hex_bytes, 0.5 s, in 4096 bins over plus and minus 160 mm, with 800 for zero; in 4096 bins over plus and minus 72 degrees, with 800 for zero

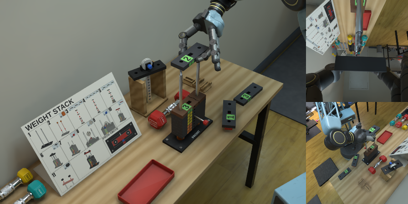R 106 789 1160, -52 55 -66, 78 -1 -62, 47, tips 0 -37 175, 30 104 173, 0 34 177, -30 108 170. Camera 1186, -3 66 75, 100 4 0

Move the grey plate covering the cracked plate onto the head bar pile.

81A97F6C2800800800C8B800800800800800800800800800800800800
